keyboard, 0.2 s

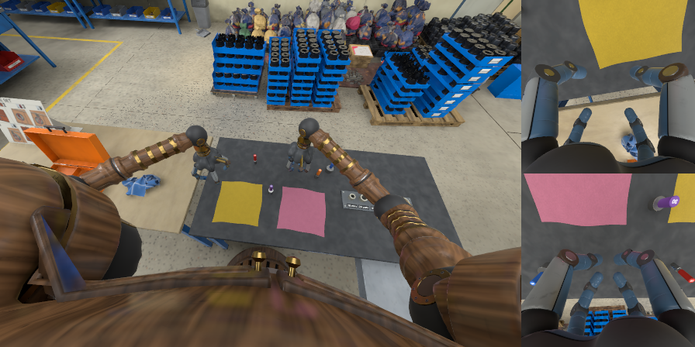R 196 797 512, 0 100 0, -60 0 80, 36, tips 0 -28 179, 28 0 179, 0 28 179, -28 0 179. L -250 796 471, 0 100 0, 45 0 -89, 110, tips 0 65 179, 65 0 179, 0 -65 179, -65 0 179. Base. Camera 1744, 0 86 50, 100 0 0

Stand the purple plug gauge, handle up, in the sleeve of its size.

R> x1 B 23 27 0.9
